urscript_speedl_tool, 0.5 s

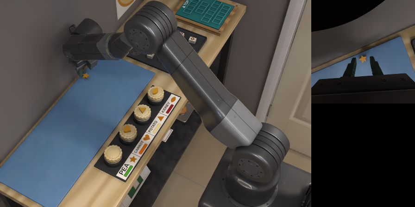R -255 1177 1060, -18 96 20, 73 0 68, 36. Base. Camera 1226, 0 79 61, 100 0 0

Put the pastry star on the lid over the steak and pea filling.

speedl(in_tool([-0.001, 0.000, 0.002, 0.00, 0.01, -0.01]), a=5)
rq_move(171)
set_base([0.000, 0.000, 0.000])
